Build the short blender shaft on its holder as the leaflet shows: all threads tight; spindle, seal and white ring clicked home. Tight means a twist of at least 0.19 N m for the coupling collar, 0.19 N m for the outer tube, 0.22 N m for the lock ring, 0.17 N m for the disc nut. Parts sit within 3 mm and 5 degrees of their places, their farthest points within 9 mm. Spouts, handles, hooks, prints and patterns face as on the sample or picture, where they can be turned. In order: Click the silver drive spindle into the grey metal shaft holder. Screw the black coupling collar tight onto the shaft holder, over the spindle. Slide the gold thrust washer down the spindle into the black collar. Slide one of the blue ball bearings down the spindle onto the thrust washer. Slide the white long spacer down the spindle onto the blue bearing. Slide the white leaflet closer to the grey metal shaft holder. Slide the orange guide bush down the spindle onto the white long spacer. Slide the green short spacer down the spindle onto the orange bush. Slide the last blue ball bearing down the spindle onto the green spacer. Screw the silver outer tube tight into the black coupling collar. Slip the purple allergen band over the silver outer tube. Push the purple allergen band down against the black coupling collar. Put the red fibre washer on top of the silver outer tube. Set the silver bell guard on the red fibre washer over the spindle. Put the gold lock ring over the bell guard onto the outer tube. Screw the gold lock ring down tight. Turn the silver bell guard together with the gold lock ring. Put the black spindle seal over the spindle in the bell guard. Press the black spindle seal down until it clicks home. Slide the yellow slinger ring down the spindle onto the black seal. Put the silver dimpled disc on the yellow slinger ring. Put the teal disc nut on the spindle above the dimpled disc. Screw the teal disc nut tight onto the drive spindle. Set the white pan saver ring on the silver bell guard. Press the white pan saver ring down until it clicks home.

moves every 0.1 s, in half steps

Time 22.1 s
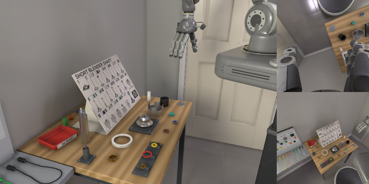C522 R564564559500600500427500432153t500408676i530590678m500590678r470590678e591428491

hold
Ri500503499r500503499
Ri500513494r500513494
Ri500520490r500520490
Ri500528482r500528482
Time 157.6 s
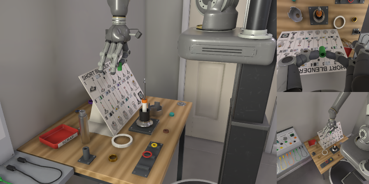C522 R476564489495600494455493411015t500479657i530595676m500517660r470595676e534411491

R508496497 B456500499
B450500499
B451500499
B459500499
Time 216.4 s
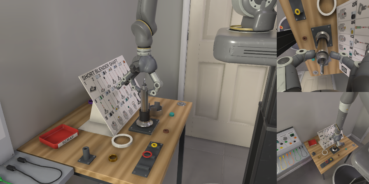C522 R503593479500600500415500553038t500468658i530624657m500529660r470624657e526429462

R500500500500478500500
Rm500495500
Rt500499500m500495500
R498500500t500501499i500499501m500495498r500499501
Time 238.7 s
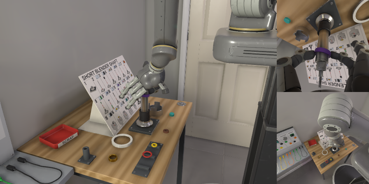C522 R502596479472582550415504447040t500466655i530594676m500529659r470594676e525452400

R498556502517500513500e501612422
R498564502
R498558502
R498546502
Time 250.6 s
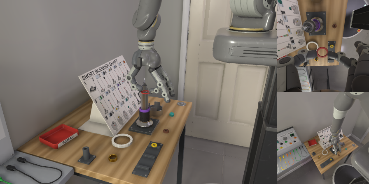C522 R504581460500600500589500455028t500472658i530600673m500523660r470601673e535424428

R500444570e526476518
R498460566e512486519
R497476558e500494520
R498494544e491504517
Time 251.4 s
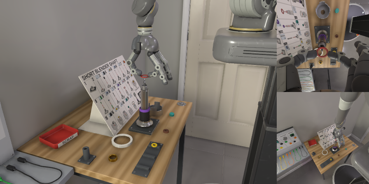C522 R504573478500600500589500455028t500472658i530600673m500523660r470601673e536421435

R500500500
R500502500500500502500
R498510500
R498518500
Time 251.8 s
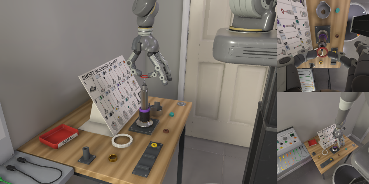C522 R504573478499600500589501455028t500472658i530600673m500523660r470601673e536421435

R498532500
R498542500
R500538500
R500526502500500502500
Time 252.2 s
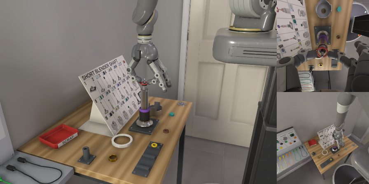C522 R503581478499600500589501455028t500472658i530600673m500523660r470601673e529426438

R500520500
R502520500
R500518502
R500514500
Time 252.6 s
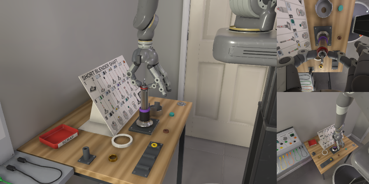C522 R503586478499600501589501455028t500472658i530600673m500523660r470601673e526428440

R500506500
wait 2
Rt500503499i500500501m500496498r500499500
Rt500501500i500500501m500498500
Rt500499500i500499500m500501500r500501500
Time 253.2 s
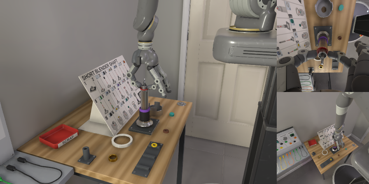C522 R503587478498600500589502455028t500472658i530601673m500523660r470600674e526429441

Rt500497500i500499500m500502500r500501500
Rt500496500m500504500
Rt500492500i500510495m500509500r500508495
Rt500495500i500517490r500515490
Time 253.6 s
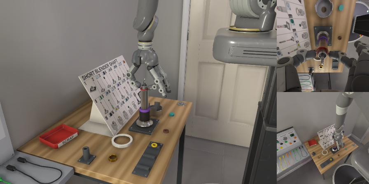C522 R503587478498600500589502455036t500468658i530602673m500527660r470603673e526429441

Ri500519488r500516489
R500498500i500514490r500514490
R502492504i500509493r500510492
R507490511t500497503i500505495m500505505
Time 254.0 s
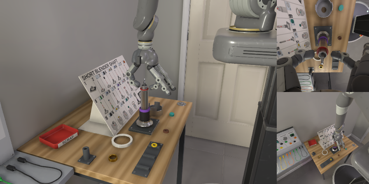C522 R503586479498600501589502455045t500465658i530621660m500533660r470621660e526428441

R517514533t500493510i500503497m500514517r500504497
R527544554500500498500t500479517i500502498m500516515
R532562567t500477515m500520511
R534566571
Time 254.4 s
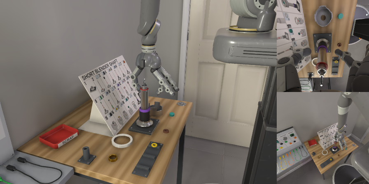C522 R508594489500600501589501455079t500448673i530624657m500550677r470625657e521433453

R537564575e468552597
R537560577498500498500e474554591
R532558571t500501499e481554586
R527556562e486552573
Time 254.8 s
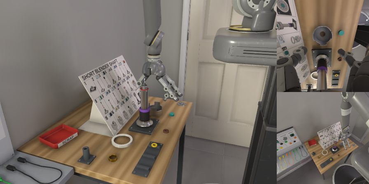C522 R516608506501600499589499455096t500439676i530624657m500558678r470625657e514445474

R517544539e490542549
R508528517e494528527
R503514506e497512512
Re500504504
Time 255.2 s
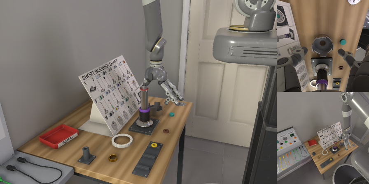C522 R519615511500600499589499455095t500440676i530624657m500558678r470625657e513452481

hold
hold
R498508500500500498500
R498518498
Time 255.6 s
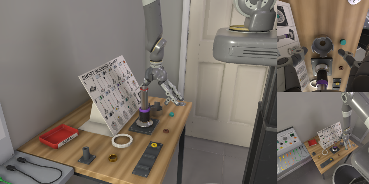C522 R519616511501600499589499455095t500440676i530624657m500558678r470625657e512453481

R500528498
R500534498
R500538500
R500536500500500498500
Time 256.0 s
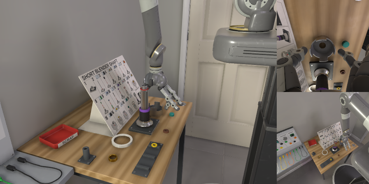C522 R519623511501600499589498455095t500440676i530624657m500558678r470625657e510460484

R500528500
R500518500
R500508500
R500502500
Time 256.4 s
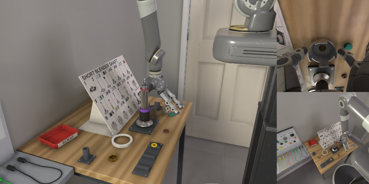C522 R519628511502600499589498455095t500440676i530624657m500558678r470625657e509464485

hold
Rt500503500m500496500
Rt500504500m500495500
Rm500495500
Rt500503500m500495500
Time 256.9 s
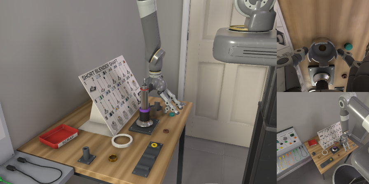C522 R518628511502600499589498455089t500442676i530624657m500554678r470625657e509464485

Rm500495500
Rt500502500m500495500
Rt500504500m500495500
Rt500504500m500495498
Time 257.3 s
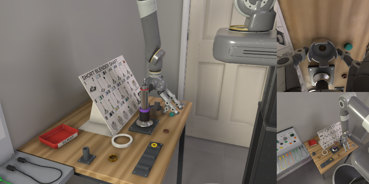C522 R518628511502600499589498455081t500445676i530624657m500549678r470625657e509464485

Rt500504500m500495496
Rt500505500m500500501
Rt500503499m500494500
Rt500511499i500494505m500482499r500497503
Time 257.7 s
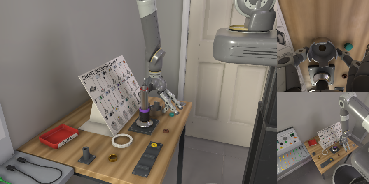C522 R518628511502600499589498455076t500448676i530624657m500547677r470625657e509464485

Rt500518498i500493506m500470494r500493506
R500500500t500520497i500492506m500468492r500491508
Rt500521497i500492506m500469490r500492506
Ri500492506r500492506
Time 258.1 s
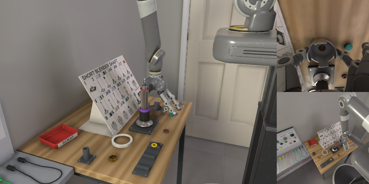C522 R518628511502600499589498455073t500448676i530615665m500544677r470613666e509464485

Ri500492505m500470491r500493505
Ri500492505
Ri500492505
R500498500i500492505r500501499
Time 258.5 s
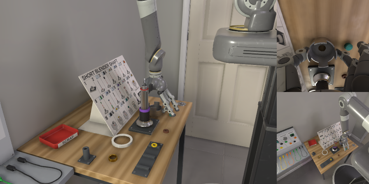C522 R518628511502600499589498455073t500448676i530605671m500544676r470606671e509464485

R500486500i500492505
R500470498i500491504
R501444494
R501418490
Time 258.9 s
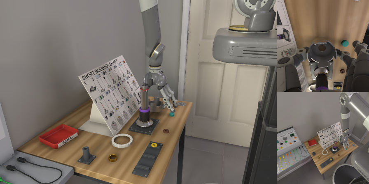C522 R518619510502600499589498455073t500448676i530595676m500544676r470603673e511458482

R499402484
R498396480
R496396478
R494398474
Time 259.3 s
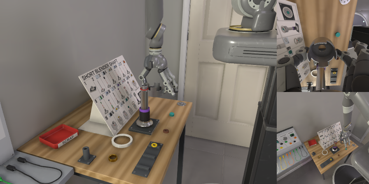C522 R518596506502600499589498455073t500448676i530595676m500544676r470603674e518439468

R491398471
R487400467
R483404461
R476410454
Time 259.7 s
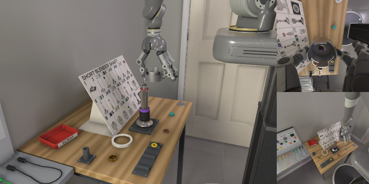C522 R515574498502600499589498455073t500448676i530595676m500544676r470603674e530424450

R467424445
R462440437
R458464431
R458486433
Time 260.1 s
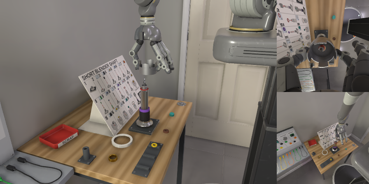C522 R506563483502600499589498455073t500448676i530595676m500544676r470603674e541417436

R468504453
R484514475
R495510490
R500502498
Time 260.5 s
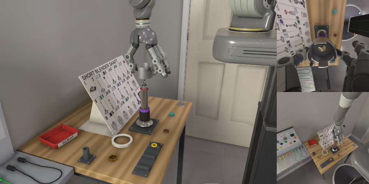C522 R503566478503600499589497455073t500448676i530595676m500544676r470603674e540419432

hold
hold
R502506502500500502500
R504516504
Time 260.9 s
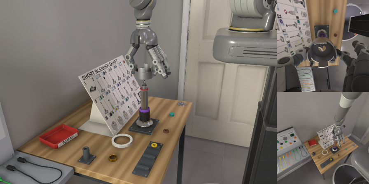C522 R503567478502600499589498455073t500448676i530595676m500544676r470603674e540419432

R504530502498500502500
R500540500
R500534500
R500522500
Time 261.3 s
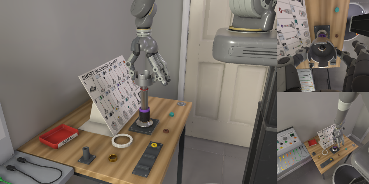C522 R503575478501600499589498455073t500448676i530595676m500544676r470603674e534422435

R502518500
R500518500
R500514500
R500510500
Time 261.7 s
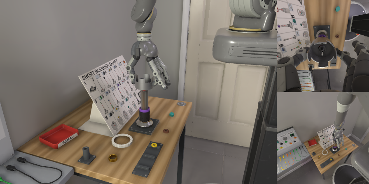C522 R503579478501600498589498455073t500448676i530595676m500544676r470603674e531425436

hold
R500500500
hold
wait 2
R500500500t500516498m500477495r500504498
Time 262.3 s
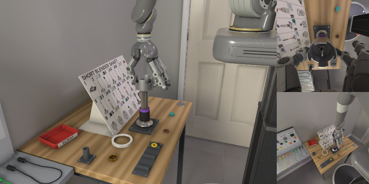C522 R503579478501600498589498455073t500448676i530595676m500544676r470603674e530425437

Rt500505500m500492499r500501499
Rt500499500m500501501r500499500
Rt500498500m500502502r500499501
Rt500497500m500502502
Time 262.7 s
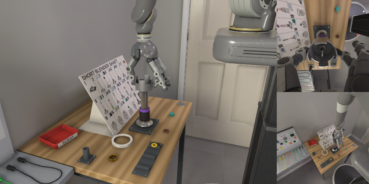C522 R503579478501600498589499455078t500446676i530595676m500548678r470603673e530425437

Rt500496500m500503501
Rt500490500i500513493m500510500r500510493
Rt500493500i500520489r500511492
Rt500497500r500516488
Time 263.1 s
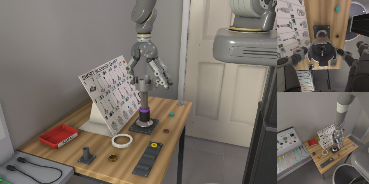C522 R503579478501600498589499455094t500439676i530609668m500556678r470612667e530425437

Ri500514491r500512491
R500498500i500512491r500510492
R500490500r500506495
R500484496t500505500i500506495m500496500r500503497
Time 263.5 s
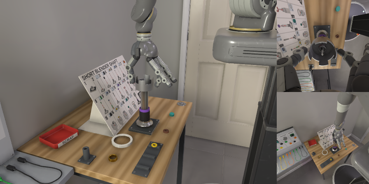C522 R503578478501600498589499455094t500440676i530623659m500557678r470623659e531425436

R493490487t500512499m500488498
R488500477m500488498
R483508471t500509498m500488492
R484512473t500506495m500485483
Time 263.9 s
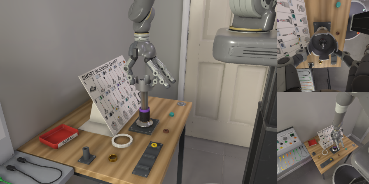C522 R501578473501600499589498455069t500451675i530624657m500543673r470621660e532425433

R486514473t500497501m500488485
R486514473500502500500t500506499i500499500m500496502r500503497
R481520466500504500500t500521491i500497503m500484498r500500499
R474528454500508500500t500536482i500493506m500468488r500497502
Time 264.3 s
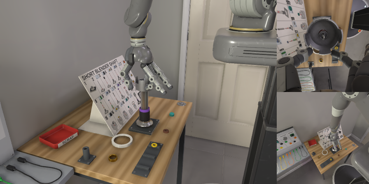C522 R497582466501600499588498452041t500463670i530623658m500527665r470619662e530428429

R465538441500514500500t500500494i500502499m500502493r500504496
R462546431500520500500t500492494m500512498
R460550427500522502500t500486497r500509492
R458552427500524502500t500495495m500507501
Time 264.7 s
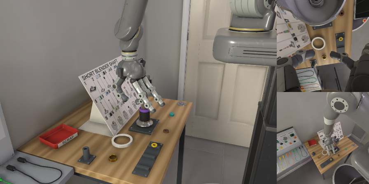C522 R488593450501600499580499439044t500464660i530622659m500531660r470619662e525437419

R458554427500528502500t500500497
R460556429500530502500t500507499i500500499m500486494r500503497
R462560429500532502500t500500501i500502498m500501500r500505495
R462562431500534502500t500503499i500501499m500495498r500504496
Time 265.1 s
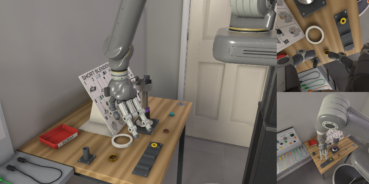C522 R479606434500600500563499422037t500467658i530620661m500526658r470619662e521450408

R462564435500534502500t500499500i500505496m500507503r500508493
R467566439500536502500
R473566446500536502500m500505502r500505496
R478564458500532502500t500499500
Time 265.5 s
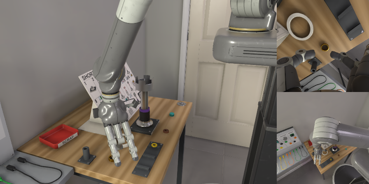C522 R473621421500600501539500408042t500467658i530625657m500531660r470625657e519466398

R486548475498522502500
R495530490498512500500
R498514500498506500500
hold
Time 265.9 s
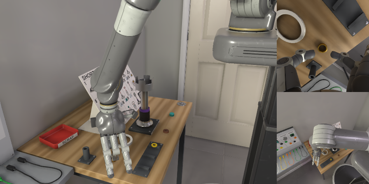C522 R471627419500600500530500405043t500466658i530625657m500532660r470624657e518474396

hold
hold
R502504500
R504512500
R502520498
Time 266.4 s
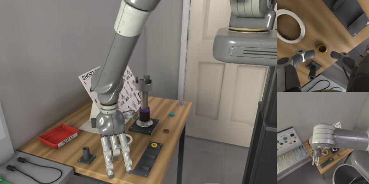C522 R472628419500600499531500405043t500466658i530625657m500532660r470624657e517474397

R502524498502498500500
R502520500
R500512502500500502500
R498506502
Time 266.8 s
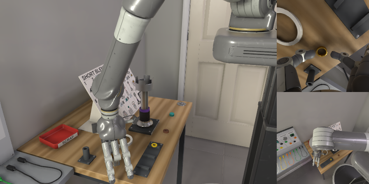C522 R472632419500600500531500405043t500466658i530625657m500532660r470624657e516478396

hold
hold
Rt500506500m500496500
Rm500495500
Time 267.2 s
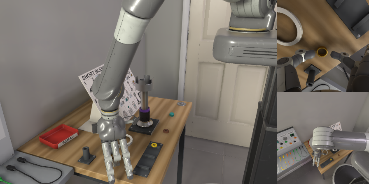C522 R472633419499600500531500405042t500467658i530625657m500531660r470624657e516478396

Rt500506500m500495500
Rt500504500m500495500
Rm500495500
Rt500502500m500495500
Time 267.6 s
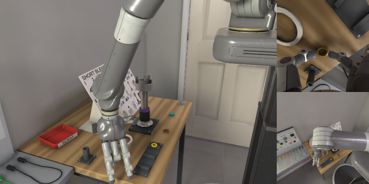C522 R472633419499600500531500405029t500473658i530625657m500525660r470624657e516478396

Rt500503500m500495500
Rt500503500m500495500
Rt500500499m500499499
Rt500501498i500497502m500496498r500498501
Rt500503497i500493506m500494496r500493506
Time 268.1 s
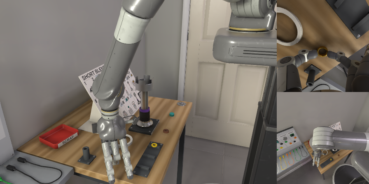C522 R472633419499600500531500405026t500473658i530624657m500522660r470624658e516478396

Rt500503498i500493506m500494497r500493506
Rt500504498i500492506m500493497r500492506
Ri500492506r500492506
Ri500492506r500492506
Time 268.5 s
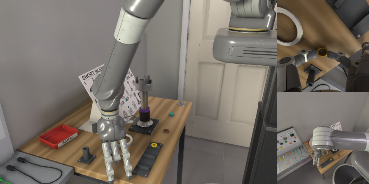C522 R472633419499600500531500405026t500473658i530615665m500522660r470614665e516478396

R502498500i500492505r500492505
R502488500i500492505r500492505
R502474502i500492505r500493504
R507452515i500492505r500492504
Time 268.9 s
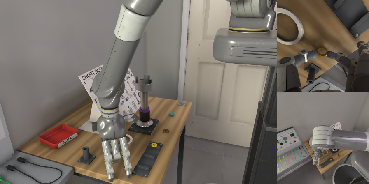C522 R472630419499600500531500405026t500473658i530606671m500522660r470605671e517475396

R513434529500498500500i500492504r500493504
R517422539500496498500
R522416544500496498500r500495502
R522414548500496500500i500496501r500497501
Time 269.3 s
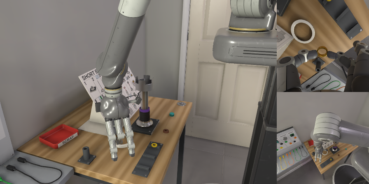C522 R475613427499600500534500406026t500473658i530598675m500522660r470598675e520460400

R524414550502496500500
R525416552502496500500r500498501
R525418552500496498500
R527420556500496498500
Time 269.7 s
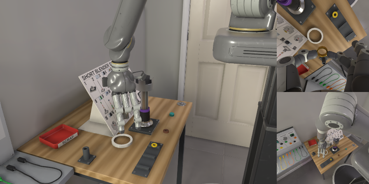C522 R481595438499600500537500407026t500473658i530594676m500522660r470595676e527444406

R527420558502496500500
R529424558502494500500
R533428559502494498500
R536436569502494498500
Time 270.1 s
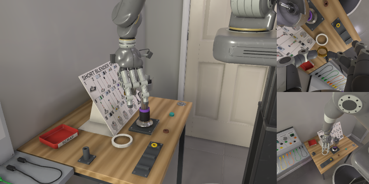C522 R487577451498600500541501409026t500473658i530594676m500522660r470594677e535430413

R541444575502494500500
R545458576500494500500
R547474574
R544490572502498500500
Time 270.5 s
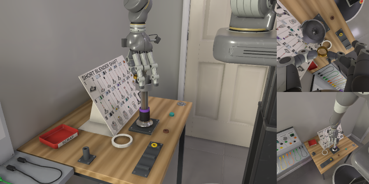C522 R497568468498600500544501410026t500473658i530594676m500522660r470594677e540421423

R540504565
R528512544
R514516523
R507512507
